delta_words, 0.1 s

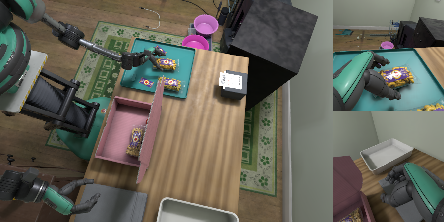R -236 659 -52, 62 71 34, 48 -1 -88, 34, tips 15 22 125, 21 71 125, 4 71 125, -12 72 122, -28 74 109. L -10 821 563, 67 74 -6, -10 1 -99, 82, tips 15 2 125, 20 -94 127, 4 -97 126, -13 -97 122, -28 -97 106. Base. Camera 1703, 2 95 33, 100 -2 0

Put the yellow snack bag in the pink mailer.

R right 0 open 1t500500500i500500500m500500500r500500500l500500500 L right 6 down 12 near 1 tipaway 0 close 4t500495499i501499498m500506500r500506500l500504502 B500500500
